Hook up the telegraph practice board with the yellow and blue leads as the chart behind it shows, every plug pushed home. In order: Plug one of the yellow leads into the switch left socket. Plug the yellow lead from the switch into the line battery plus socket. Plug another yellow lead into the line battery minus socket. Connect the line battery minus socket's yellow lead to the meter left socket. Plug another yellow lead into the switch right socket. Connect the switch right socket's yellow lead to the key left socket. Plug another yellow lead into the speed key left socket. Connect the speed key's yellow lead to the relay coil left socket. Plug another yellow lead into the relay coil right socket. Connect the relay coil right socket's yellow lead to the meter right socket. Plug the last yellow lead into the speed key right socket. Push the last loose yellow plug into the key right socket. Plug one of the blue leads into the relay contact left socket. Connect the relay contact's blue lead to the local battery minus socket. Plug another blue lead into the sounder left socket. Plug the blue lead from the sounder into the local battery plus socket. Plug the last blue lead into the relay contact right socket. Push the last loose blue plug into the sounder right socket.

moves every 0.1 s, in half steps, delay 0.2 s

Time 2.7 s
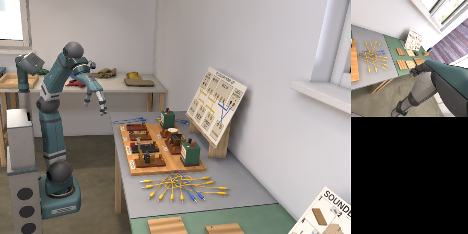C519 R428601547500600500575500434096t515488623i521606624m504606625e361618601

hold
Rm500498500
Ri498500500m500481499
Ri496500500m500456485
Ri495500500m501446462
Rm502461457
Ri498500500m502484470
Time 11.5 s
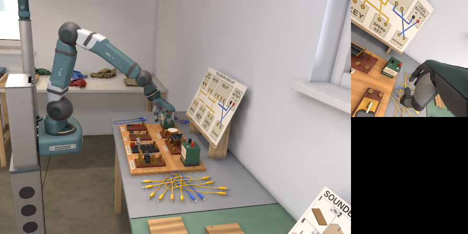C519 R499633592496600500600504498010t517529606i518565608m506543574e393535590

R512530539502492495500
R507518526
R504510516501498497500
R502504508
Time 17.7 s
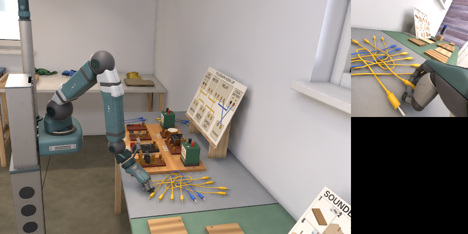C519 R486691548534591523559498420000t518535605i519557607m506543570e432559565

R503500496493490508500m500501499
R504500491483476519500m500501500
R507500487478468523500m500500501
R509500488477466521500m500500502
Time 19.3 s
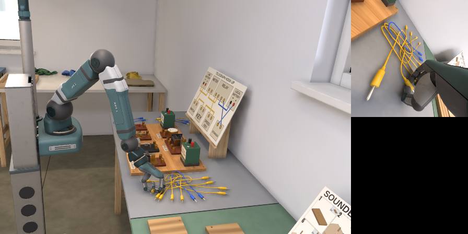C519 R492690540501596471600497493003t518533606i518557608m506544572e432558566

R510504501466468496500
R510504501464470492500
R507504501474480494500
hold
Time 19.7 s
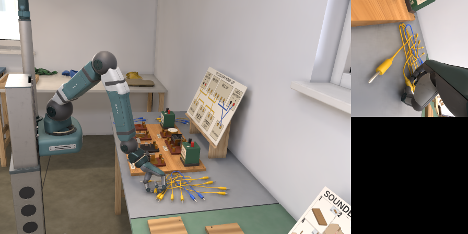C519 R495690539512586450598498519003t517533606i518557608m507543572e435560567

hold
R501500502
R499498503500500500500i500500499
R499498503i500502500m500500501
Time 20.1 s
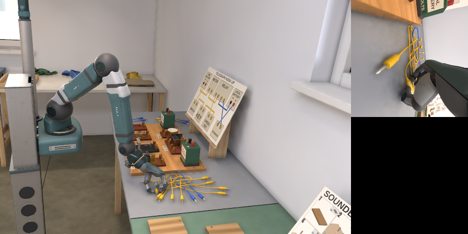C519 R496690539519579442596498529003t517533606i518557608m507543572e436562567

Rt500499500i499504500m500500502
hold
Ri500503499
Rt500502500i500497500
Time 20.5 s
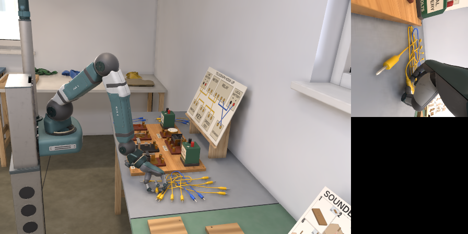C519 R496689539519579442596498529004t517533606i518560608m507543574e436561567

Rt500505500i500495500
hold
Rt501503498i501497498m500500499
Rt501508495i502492495m500500497
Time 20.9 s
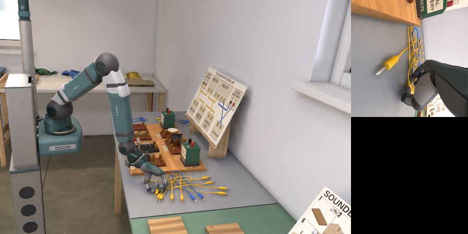C519 R496689539519579442596498529003t517533607i518559608m507543574e436561567

Rt502512493i503488493
Rt501514492i502487492m500500497
Rm500500497
Rt502515492i498487492m500500497
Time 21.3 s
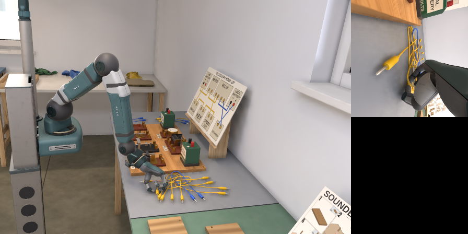C519 R496689539519579442596498529001t518535606i520558608m507543572e436561567

Rm500500497
Ri497487492m500500497
Rt503510495i501490495m500500497
Rt501496504i499502503m500500499
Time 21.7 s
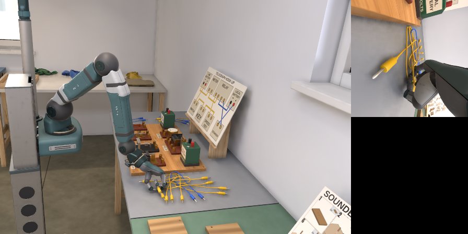C519 R496689539519579442596498529000t517542603i521552605m507544568e436561567

Rt501500503i500498502m500500508
Rt501502502i500497501
Ri501496499
R500498500t501496500i500505500
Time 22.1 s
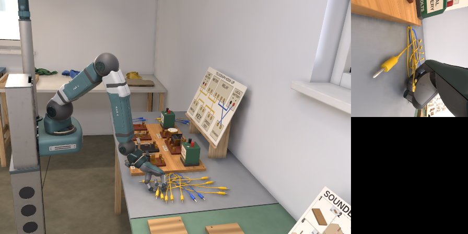C519 R496689539519579442596498529000t517540606i519553608m507543568e436561567

R500488500t501487501i498514499
R500474500
R502460499
R501452497t500497499
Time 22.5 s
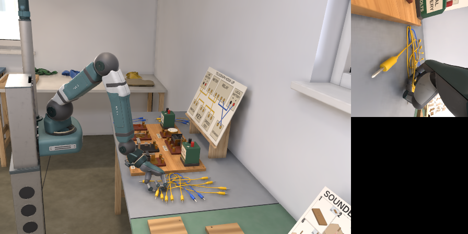C519 R496688539519579442596498529000t517536607i519558608m507544574e435560568

R499458498
R500470500t500500499
R502482499
R502490499
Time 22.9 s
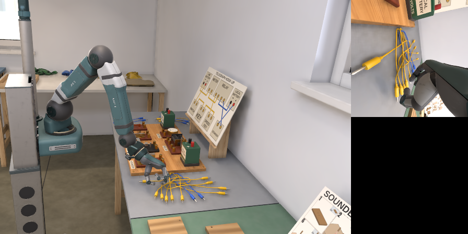C519 R496679539519579442596498529012t518528607i517566608m507544574e429554570

R500494500
hold
hold
hold
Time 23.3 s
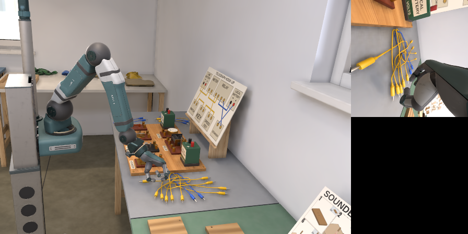C519 R496676539519579442596498529011t518528606i517566608m507544574e427552571

Rt502501501i500502502
Rt522512503i499519508m499501514
Rt541530496i500546507m497524543
Rt544547483i506563493m497576546
Rt524555470i507549486m499605510
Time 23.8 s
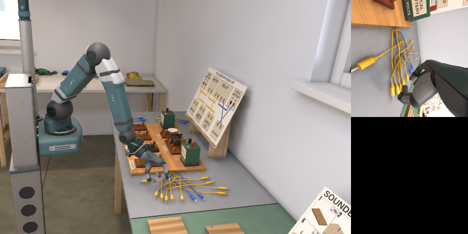C519 R496676539519579442596498529011t532535610i516578615m506543584e427552571

Rt495549469i508526486m501581482
Rt488529480i505510492m501536477
Rt493510493i502503497m500504496
Rt499495504i495483514m500479514
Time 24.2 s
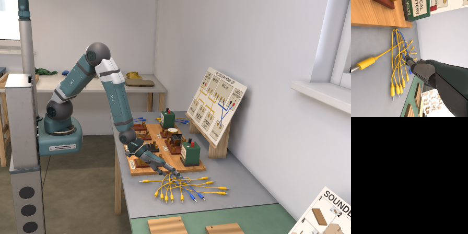C519 R496676539519579442596498529031t564597578i524637603m504648608e427552571

Rt495480512i491449527m499433519
Rt484466513i493422522m501405486
Rt472457503i497431507m502423459
Rt471462494i500461498m503464457
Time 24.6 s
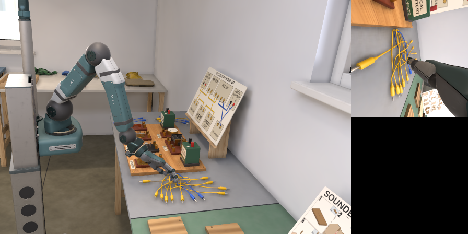C519 R496676539519579442596498529000t555589585i518605624m503601625e427552571

Rt481476493
Rt491491496i500497499
Rt496497499m500500495
R501500493504504500500t497497499i501496499
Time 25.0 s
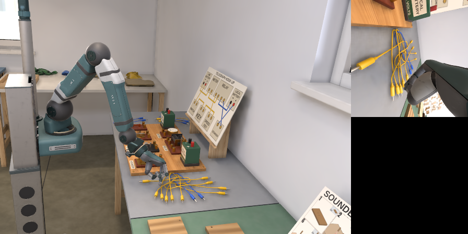C519 R496676539519579442596498529000t525547582i516553626m506544579e427552571

R502504483510512501500i501496499
R502508474515518503500i500497499
R502512470521522505500
R502518470518520504500
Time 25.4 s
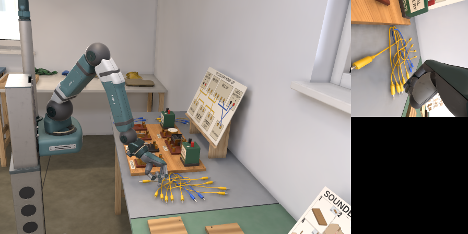C519 R496677537515582445597497523000t521544581i517548625m506544575e427552570

R502532478513514502500
R502536487507508501500
R502526495
R499514498
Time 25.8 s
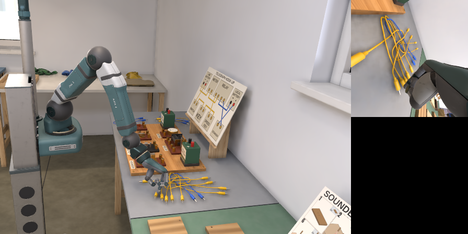C519 R496683532507588454599498510000t521544581i517548624m506544575e429555566

R498508501
R500506500i500501500
Ri500499500
hold
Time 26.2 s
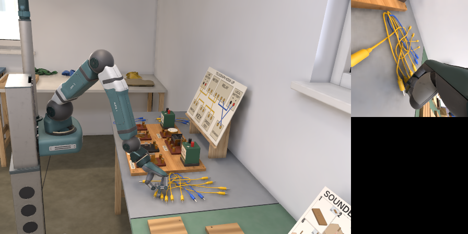C519 R496686531506589454600498509000t521544581i517548624m506544575e432558565

hold
R519500501500498500500i500501500
R538498502500496500500i500501500
R544494506500496500500
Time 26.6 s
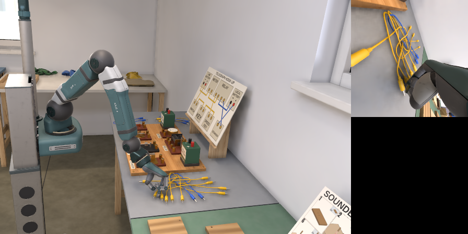C519 R497686531506589454600498510000t521544581i517547624m506544575e432558565

R541488505500496500500i500502501
R527472504i500502501
R510456501
R501448502
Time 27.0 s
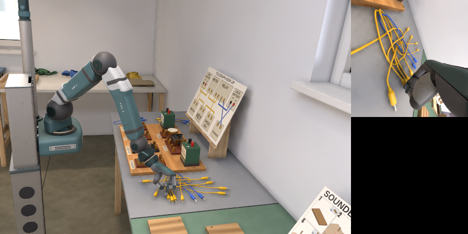C519 R506684532508589454599498513000t521544581i518546624m506544575e434560566

R498450501
R500464500
R500478500
R500488500
